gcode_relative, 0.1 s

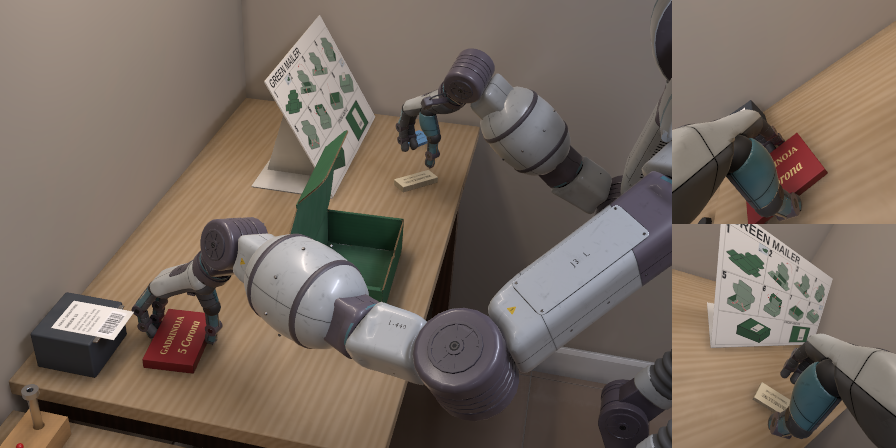R 586 -374 101, 2 -1 -100, 71 -71 2, 62, tips 21 17 153, 30 99 155, 5 99 154. L 884 246 25, 0 -1 -100, -100 3 0, 86, tips 22 -10 153, 29 -119 156, 6 -114 154. Base. Camera 327 1342 1028, 21 -81 -54, -97 -26 1

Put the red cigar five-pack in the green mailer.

T1 G91 G1 X0.0 Y0.0 Z0.0 A0.0 B0.0 C0.0 S62.0
T2 G91 G1 X0.0 Y0.0 Z5.0 A0.0 B0.0 C0.0 S71.3
